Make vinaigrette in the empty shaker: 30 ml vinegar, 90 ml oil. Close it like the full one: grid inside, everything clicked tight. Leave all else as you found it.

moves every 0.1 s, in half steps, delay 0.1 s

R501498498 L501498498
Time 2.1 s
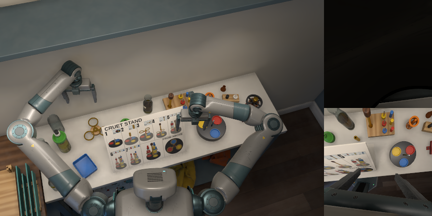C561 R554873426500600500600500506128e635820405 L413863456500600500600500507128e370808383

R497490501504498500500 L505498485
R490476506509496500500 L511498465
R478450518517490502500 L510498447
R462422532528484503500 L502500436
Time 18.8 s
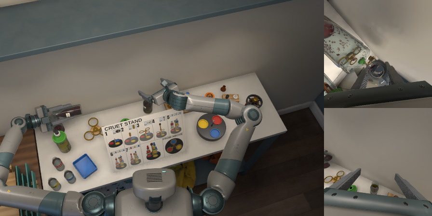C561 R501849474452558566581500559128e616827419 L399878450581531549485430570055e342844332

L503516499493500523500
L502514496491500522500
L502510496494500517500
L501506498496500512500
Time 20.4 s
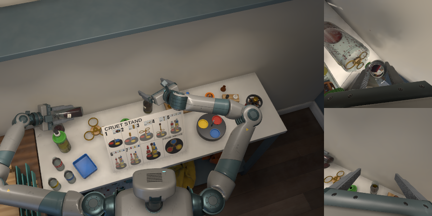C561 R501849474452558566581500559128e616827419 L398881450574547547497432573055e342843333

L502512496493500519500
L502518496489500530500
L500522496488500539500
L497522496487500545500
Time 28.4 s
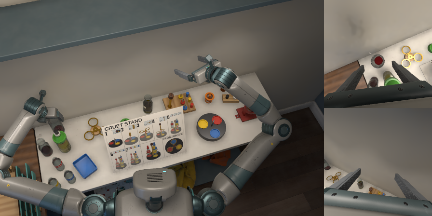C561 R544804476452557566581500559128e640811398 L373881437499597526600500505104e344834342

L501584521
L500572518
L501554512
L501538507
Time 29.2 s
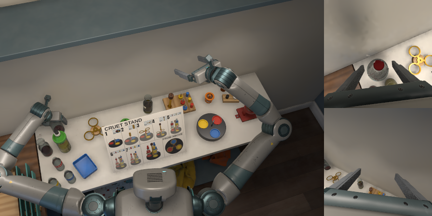C561 R544804476452557566581500559128e640811398 L373899442499597526600500505104e344837344

L504498497500498500460
L502498496500500500460
L501498498500500500460
L501498498500500500460
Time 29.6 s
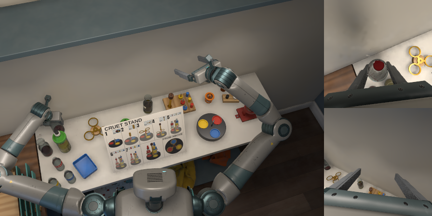C561 R544804476452557566581500559128e640811398 L373899442498597526600500506062e344837344

L501498498500500500490
L501494498500500500490
L501484498500500500490
L501470498
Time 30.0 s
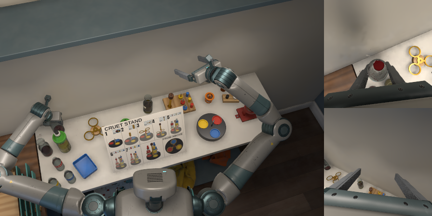C561 R544804476452557566581500559128e640811398 L373899442499597526600500506058e344838344

L503456499
L504452497
L503460499e502486505
Le502490505
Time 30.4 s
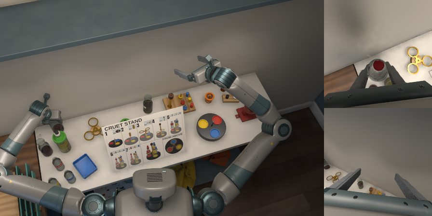C561 R543804476452557566581500559128e640811398 L373894442499597525600500506059e344836345

hold
hold
L502494496
hold
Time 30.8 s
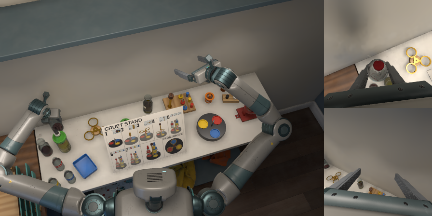C561 R544804476452557566581500559128e640811398 L373891442499597526600500506059e345835345

R503498495 L504494496
R503498479 L513484495
R505498458 L527474495
R507498432 L551462492
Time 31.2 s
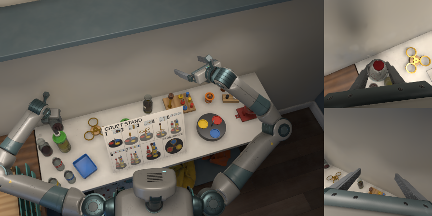C561 R544804475452557566581500559128e641811397 L374890442499597526600500506059e345835345

R507498414 L572454484
R508498415 L595448480
R509500428 L606448474e515474538
R507498454 L613452466e514472536
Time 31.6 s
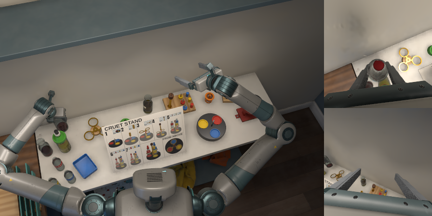C561 R544804464452557567581500558128e644810393 L383885440498597526600500506059e346833348

R503500475 L613458456e515470534
L611464448
L602468443
L587472449
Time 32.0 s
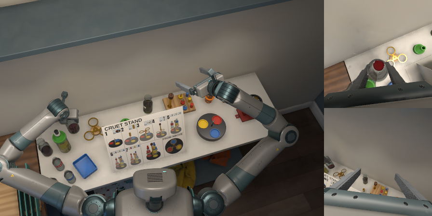C561 R545804459452557567581500559128e646810391 L401878434498597526600500506059e348829353

L570478457
L545484471
R501498498
hold
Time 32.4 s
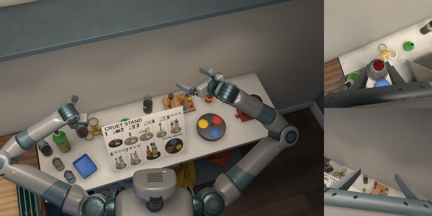C561 R545804459452557566581500559128e646810391 L413874427498597526600500506059e350826357

hold
hold
hold
hold
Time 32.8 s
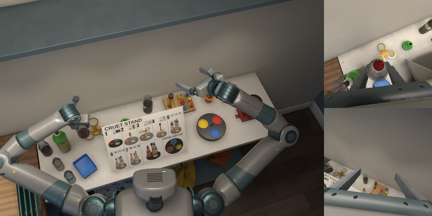C561 R545804459452557566581500559128e646810391 L414874427499597525600500506059e350826357

hold
hold
R500498496 L501498498
hold
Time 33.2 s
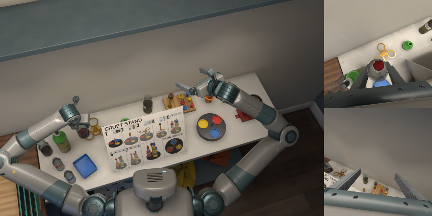C561 R545804459452557566581500559128e646810391 L414874427499597526600500506059e350826357

hold
R501496498 L502494496
R501488498e500488500 L502486496e500488500
R501476498e500476500 L502476496e500476500
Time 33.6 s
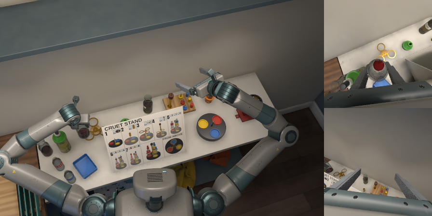C561 R545804459452557566581500559128e646810391 L414874427499597525600500506059e350826357

R502462496e500462500 L501462498e500464500
R502450496e499454502 L501450498e501454503
R502438496e496444503 L501436498e501446503
R502432496e496440504 L502430496e503442504
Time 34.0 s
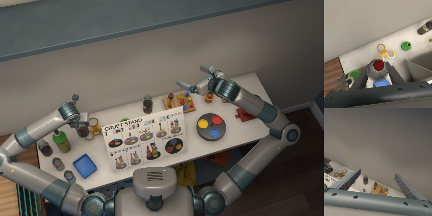C561 R545798459452557566581500559128e646803391 L414868427499597526600500506059e350819357

R500432496e496440504 L502430496e503440504
R500438496e498444504 L502438496e501442503
R502438496e498442504 L501438498e501442503
R501438498e499442502 L501438498e501442503
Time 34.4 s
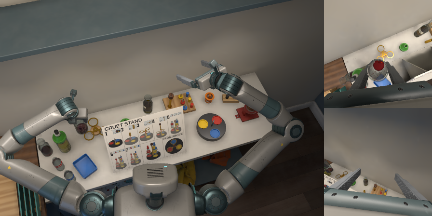C561 R545788459452557566581500559128e646793391 L414858427499597526600500506059e350809357

R501442498e499444502 L501440498e501444503
R502446496e499448502 L502442496e501446503
R502448496e499450502 L502446496e501448503
R502448496e499450502 L501446498e501448503
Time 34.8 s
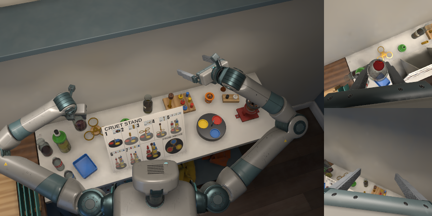C561 R545780459452557566581500559128e646786391 L414850427499597526600500506059e350802357

R502444496e498448504 L501444498e501448503
R502442496e498446504 L501442498e501446503
R501442498e498446504 L502440496e501444503
R501444498e498446504 L502442496e501444503
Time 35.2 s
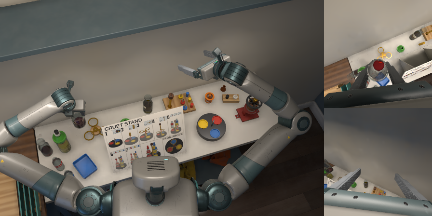C561 R545772459452557566581500559128e646778391 L414842427499597526600500506059e350794358

R501442498e498446504 L502440496e501444503
R502442496e498446504 L501442498e501444503
R500442496e499446502 L501442498e501444503
R500444496e499446502 L501442498e501446503
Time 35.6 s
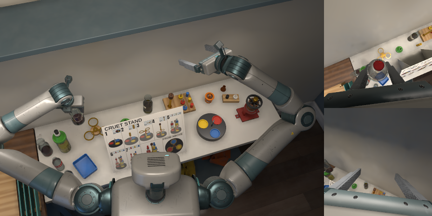C561 R545762459452557566581500559128e646767391 L414832427499597526600500506059e350783357

R502446496e499448502 L502444496e501448503
R502454496e501452503 L502452496e499450502
R502466496e502462501 L502464496e499458502
R502478496
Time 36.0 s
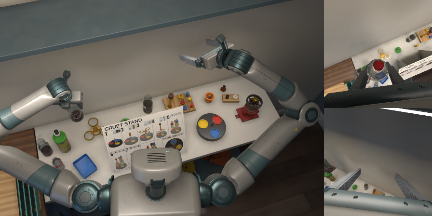C561 R545754459452557566581500559128e646759391 L414824427499597526600500506059e350775357

hold
L501492498
R501496498
hold
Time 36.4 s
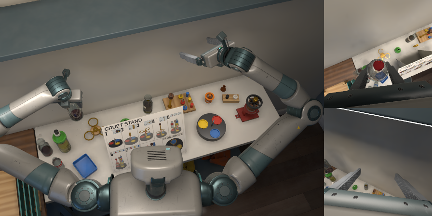C561 R545752459452557566581500559128e646757391 L414822427499597525600500506059e350773357

hold
hold
B500498501
B498491504
